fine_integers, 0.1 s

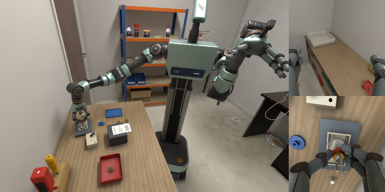R 476 -649 84, 1 0 -100, 68 -73 1, 13, tips 0 -15 145, 12 15 146, -12 15 147. L 635 117 606, 92 -24 -31, -21 -97 12, 126, tips 0 75 145, 12 -74 147, -12 -74 147. Base. Camera 1101 -140 724, -84 -14 -52, -19 98 5
47640,-64948,8398,29183,11509,71,1329,0,-1503,14533,1151,1538,14625,-1152,1536,14668,63499,11672,60637,23686,-1568,16983,12610,0,7514,14544,1152,-7409,14653,-1151,-7409,14653,0,0,0

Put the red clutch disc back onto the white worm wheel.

47681,-64897,7929,29180,11501,85,33,0,-560,14150,1151,985,14418,-1151,798,14429,63483,11677,60642,23677,-1558,16978,12610,0,7516,14544,1152,-7410,14652,-1152,-7410,14652,0,6,-1
